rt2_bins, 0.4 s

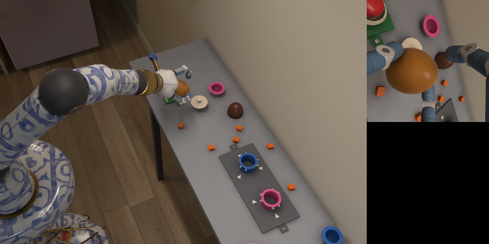R 613 257 159, 64 40 -65, 72 -59 35, 56, tips 0 -39 146, 26 16 145, -33 20 146. Base. Camera 410 -612 1181, 14 57 -81, 97 -23 0

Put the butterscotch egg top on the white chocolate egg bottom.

0 126 188 116 130 130 134 181 128 128 128 128 128 128 128 128 128 128 128 128
